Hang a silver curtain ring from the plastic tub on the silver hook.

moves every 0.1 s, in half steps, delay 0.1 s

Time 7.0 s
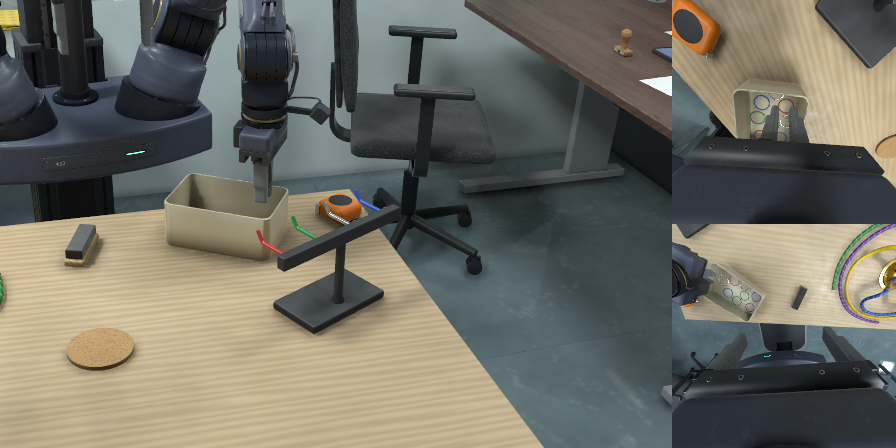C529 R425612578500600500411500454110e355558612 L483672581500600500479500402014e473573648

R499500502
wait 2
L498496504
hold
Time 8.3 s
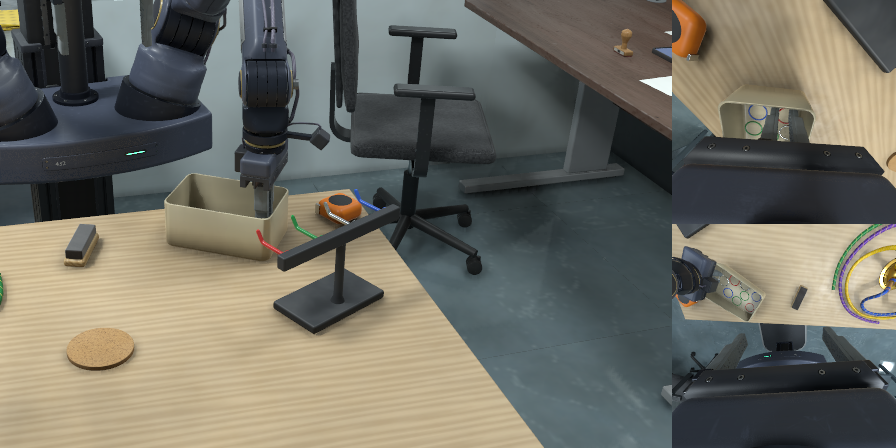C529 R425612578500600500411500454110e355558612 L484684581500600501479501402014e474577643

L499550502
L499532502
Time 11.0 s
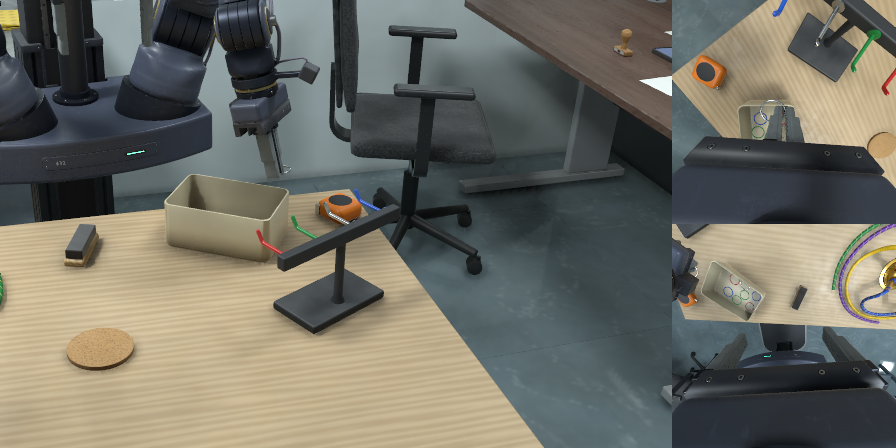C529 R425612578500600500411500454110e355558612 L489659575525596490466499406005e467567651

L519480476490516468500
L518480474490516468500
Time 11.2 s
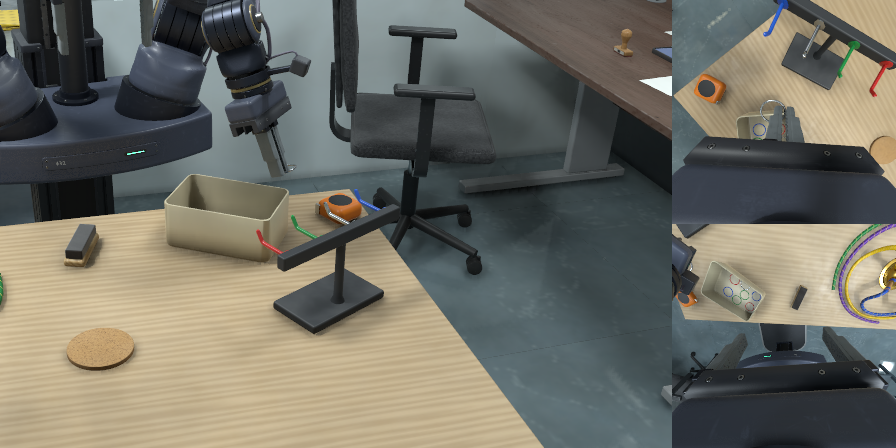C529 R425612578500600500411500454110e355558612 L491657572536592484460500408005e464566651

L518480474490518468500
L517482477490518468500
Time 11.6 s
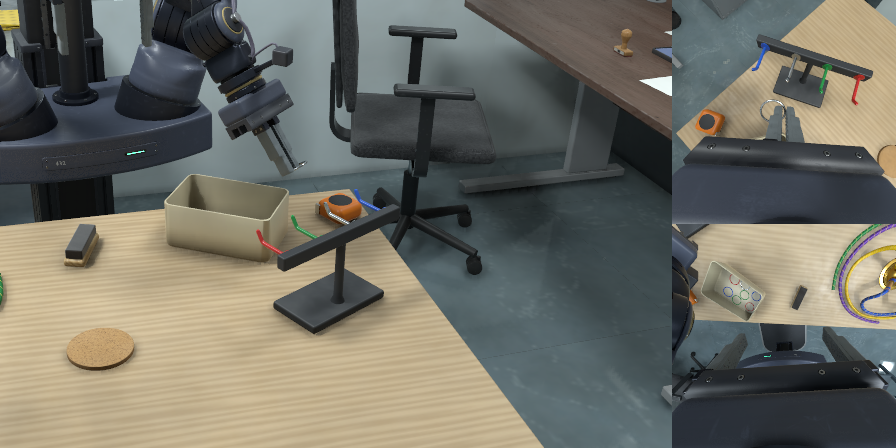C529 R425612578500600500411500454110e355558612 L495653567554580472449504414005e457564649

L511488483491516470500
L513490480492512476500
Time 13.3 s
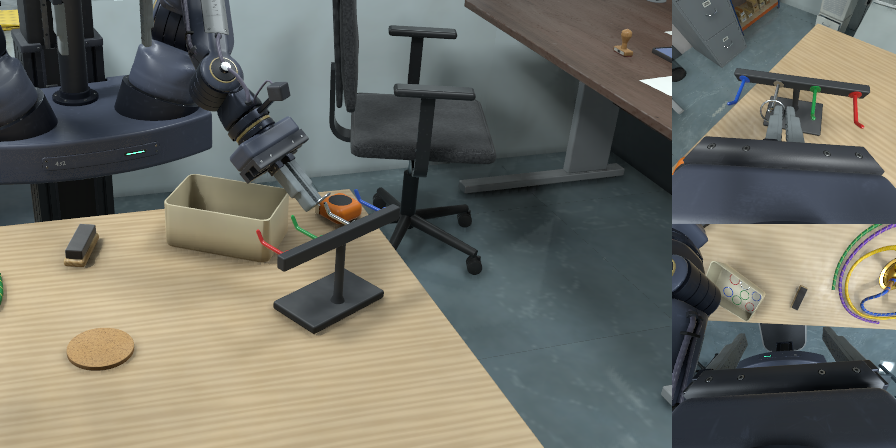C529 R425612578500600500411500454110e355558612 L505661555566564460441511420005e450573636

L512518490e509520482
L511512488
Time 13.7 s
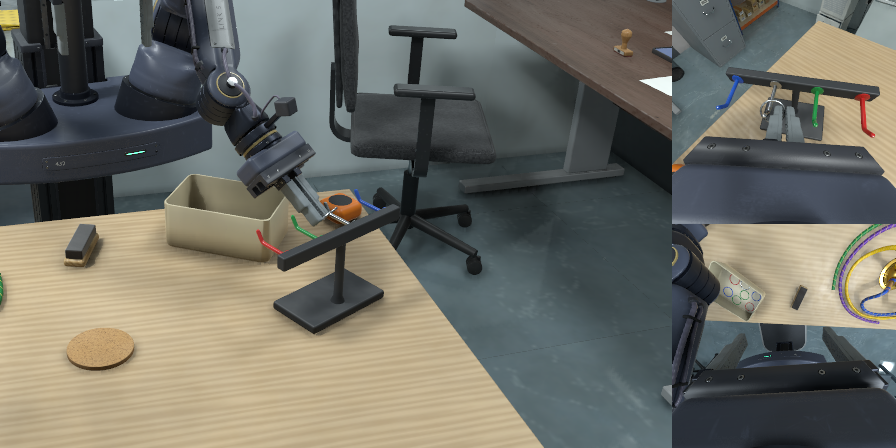C529 R425612578500600500411500454110e355558612 L507665552566564460441511420005e452576632

L506510497
L503506499
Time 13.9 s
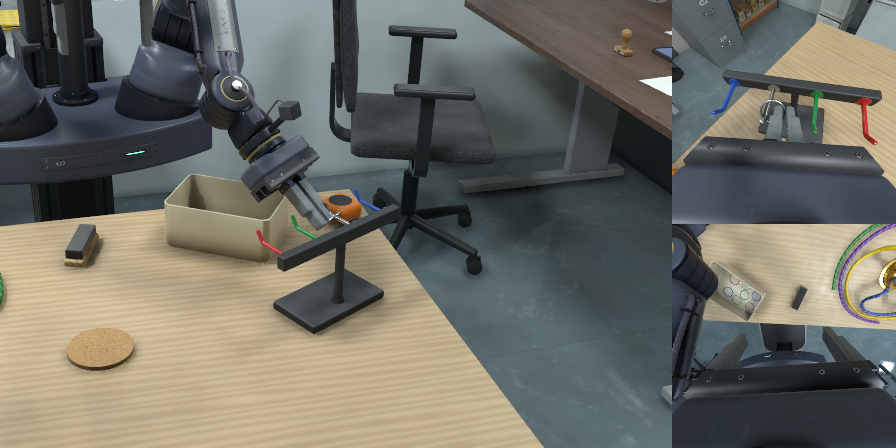C529 R425612578500600500411500454110e355558612 L509666550566564460441511420005e453578631

hold
hold
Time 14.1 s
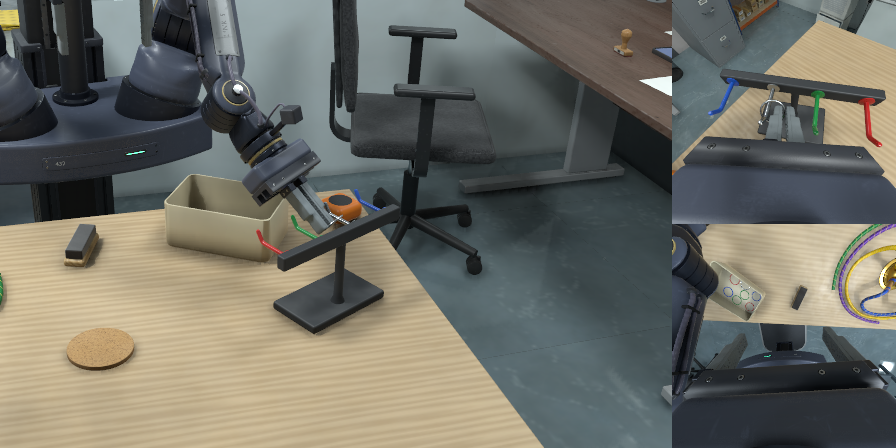C529 R425612578500600500411500454110e355558612 L509667550566564460441511420005e453578631

L499498502500500500510
L499498502500500500508
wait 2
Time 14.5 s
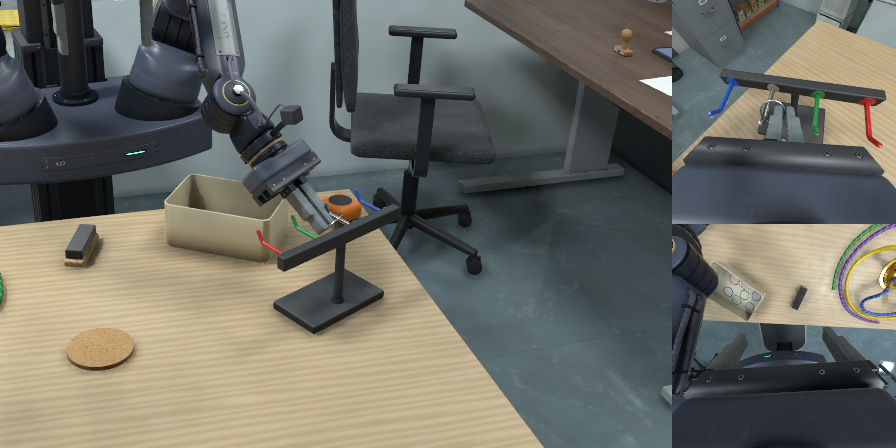C529 R425612578500600500411500454110e355558612 L509667550566564460441511420005e453579631

hold
hold
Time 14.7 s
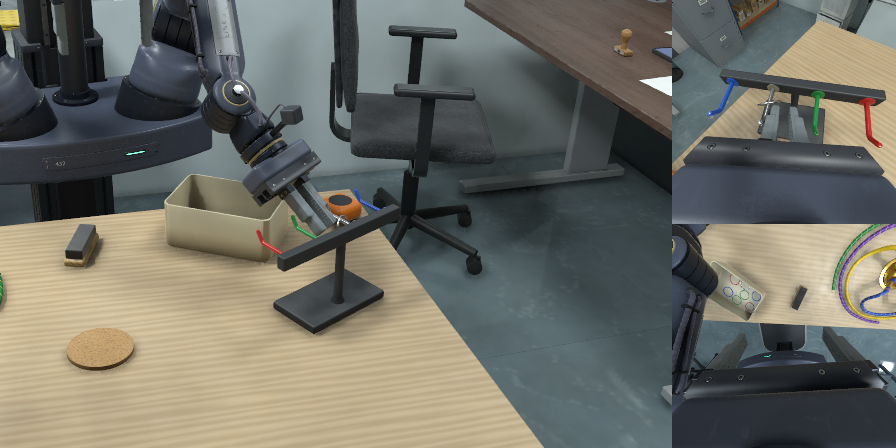C529 R425612578500600500411500454110e355558612 L509667550566564460441511420013e453579631

L496498503
L490490506
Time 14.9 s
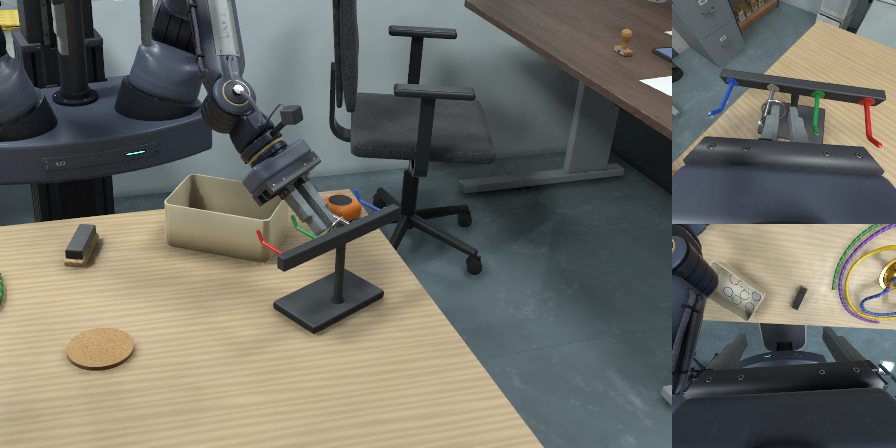C529 R425612578500600500411500454110e355558612 L509667550566564460441511420013e453578631

L482480509
L476476512
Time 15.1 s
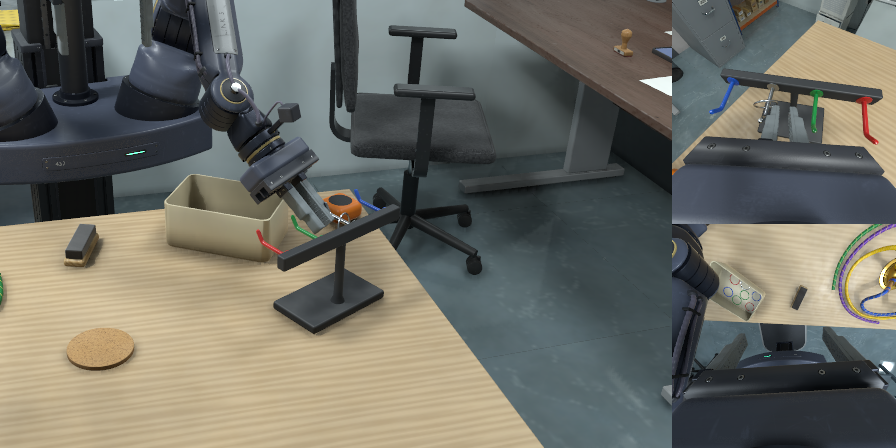C529 R425612578500600500411500454110e355558612 L508666551566564460441511420013e453578631

L472472515
L463462519
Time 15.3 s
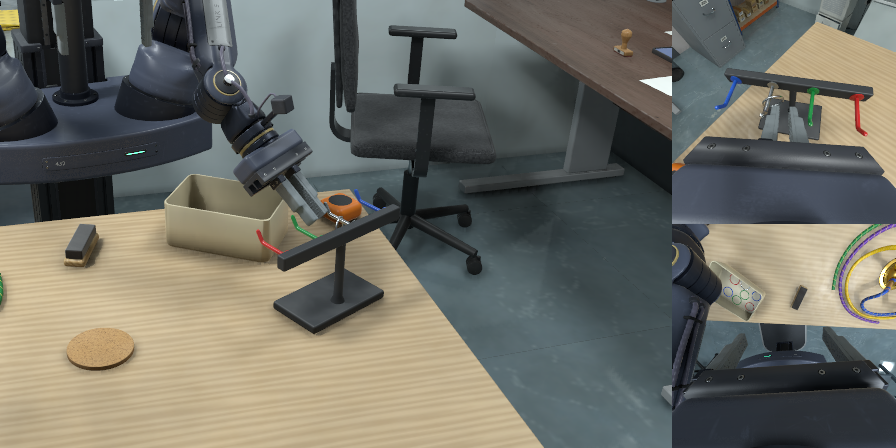C529 R425612578500600500411500454110e355558612 L505663552566564460441511420013e451576633

L455450521498500499527
L451446524
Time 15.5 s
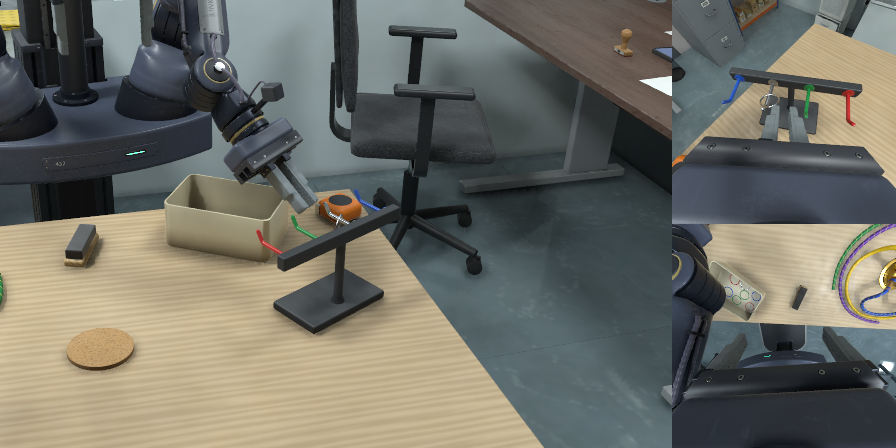C529 R425612578500600500411500454110e355558612 L501659554566563460441511420013e450573636

L453448525
L463460519
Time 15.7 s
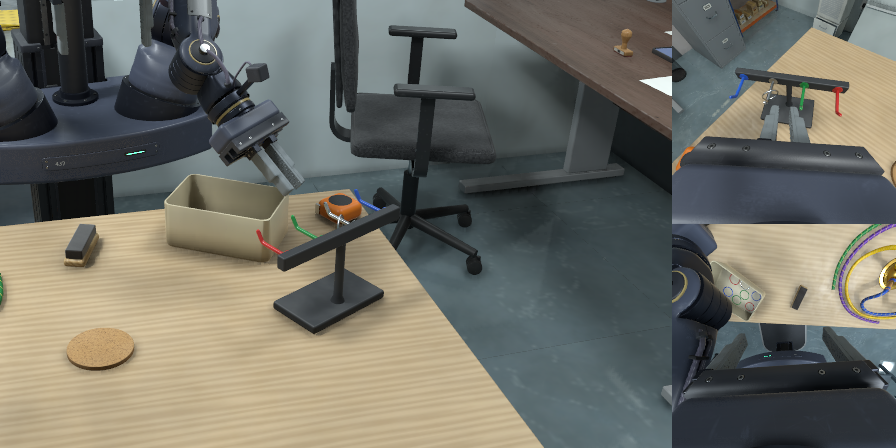C529 R425612578500600500411500454110e355558612 L495653556566563459441511420022e448568640

L476474512
L487488507
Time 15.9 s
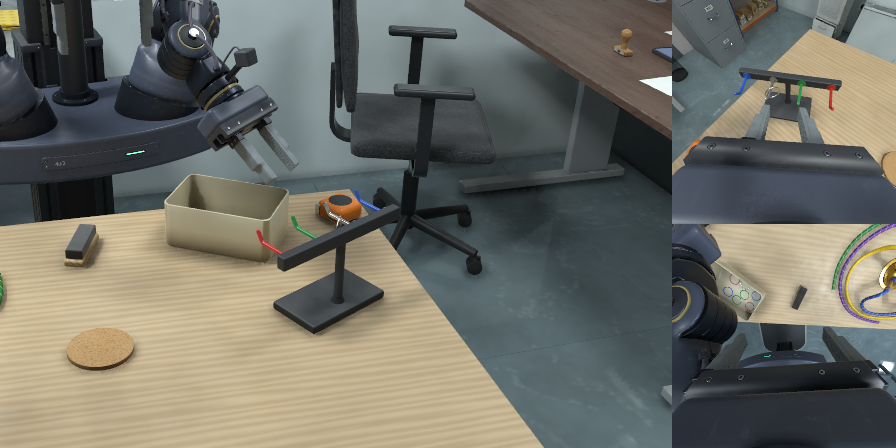C529 R425612578500600500411500454110e355558612 L492649558566563459441511420040e446565644

hold
L501498503
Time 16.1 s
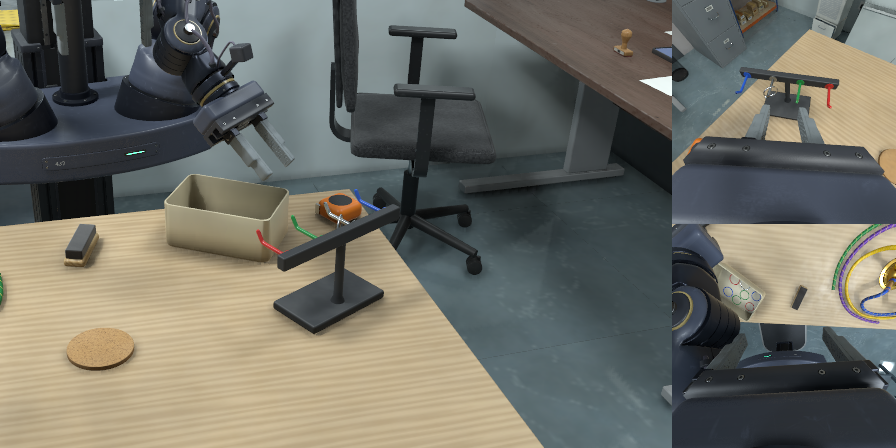C529 R425612578500600500411500454110e355558612 L491648559566563459441511420040e446565645

hold
hold
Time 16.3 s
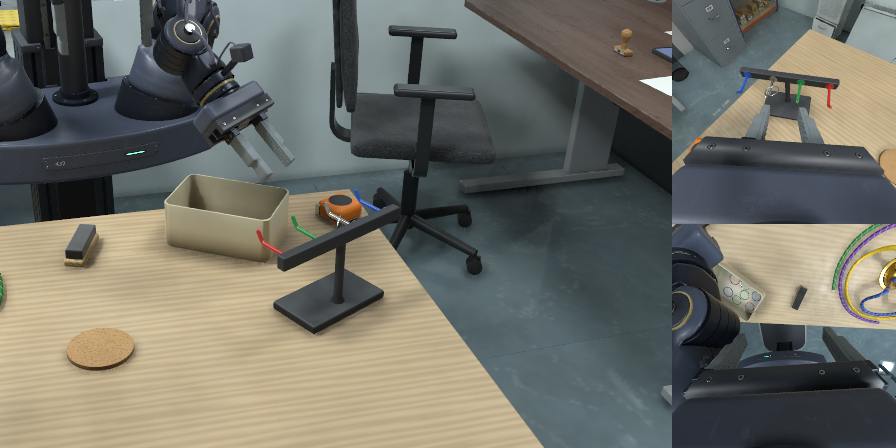C529 R425612578500600500411500454110e355558612 L491648559566563459441511420040e446565645

hold
hold
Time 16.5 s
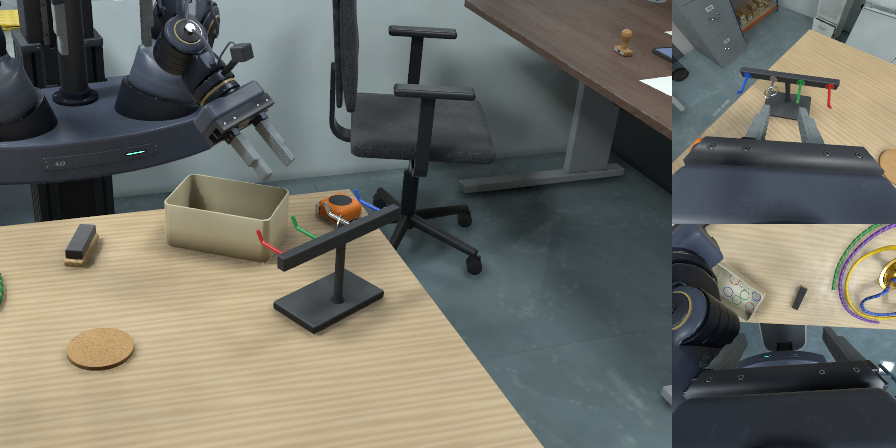C529 R425612578500600500411500454110e355558612 L491648559566563460441511420040e446565645

hold
hold
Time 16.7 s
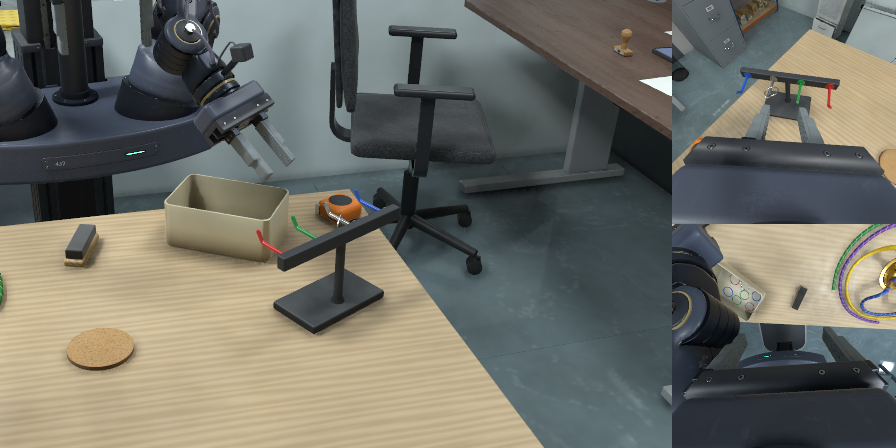C529 R425612578500600500411500454110e355558612 L491648559566563460441511420040e446565645

hold
hold
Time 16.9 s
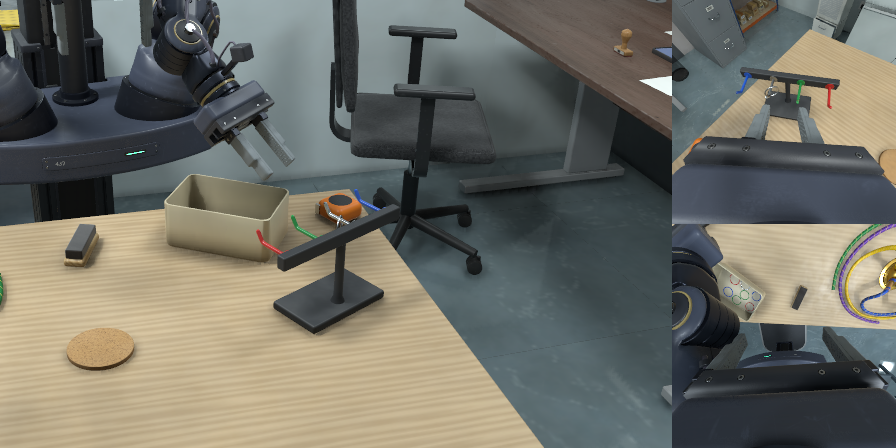C529 R425612578500600500411500454110e355558612 L491648559566563460441511420040e446565645

hold
hold
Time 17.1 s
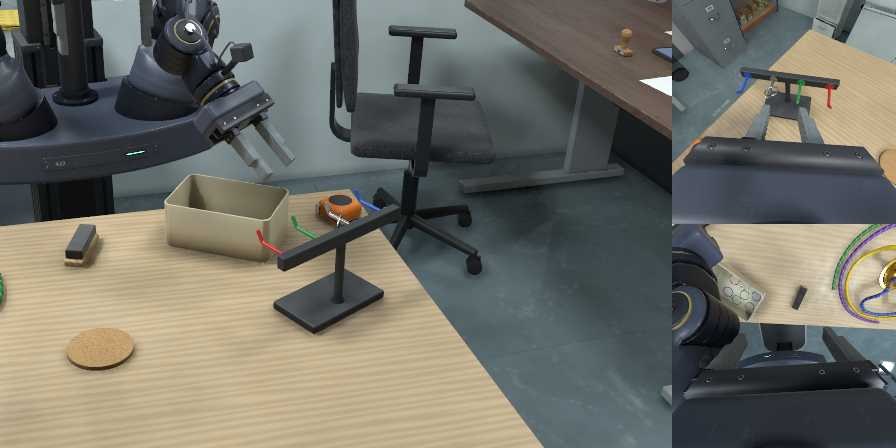C529 R425612578500600500411500454110e355558612 L491648559566563460441511420040e446565645

hold
hold
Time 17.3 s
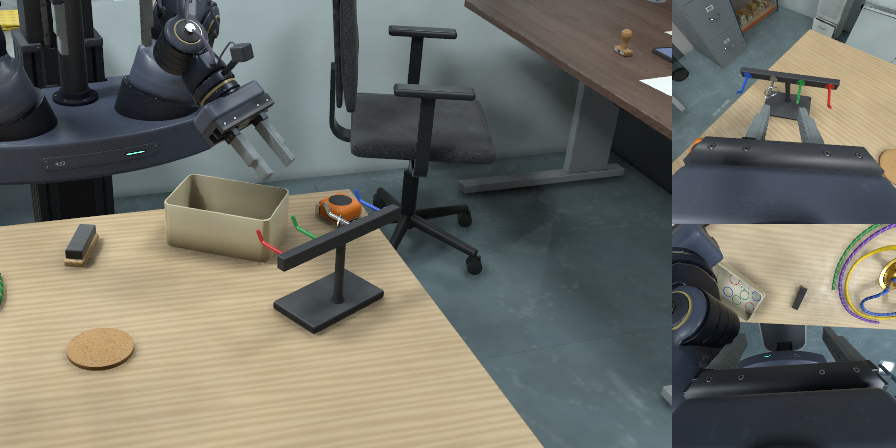C529 R425612578500600500411500454110e355558612 L491648559566563459441511420040e446565645

hold
hold
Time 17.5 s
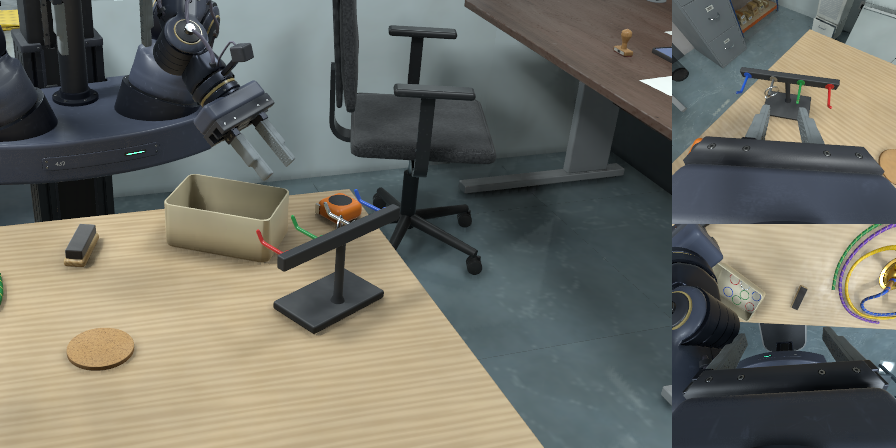C529 R425612578500600500411500454110e355558612 L491648559566563460441511420040e446565645

hold
hold
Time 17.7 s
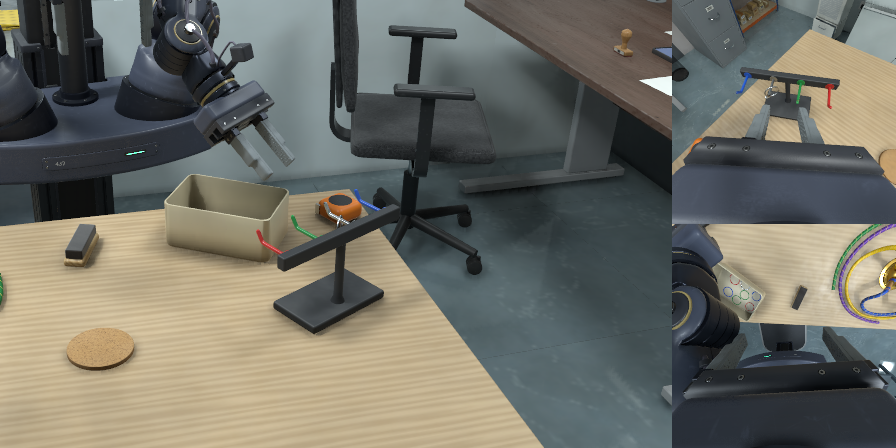C529 R425612578500600500411500454110e355558612 L491648559566563460441511420040e446565645

done
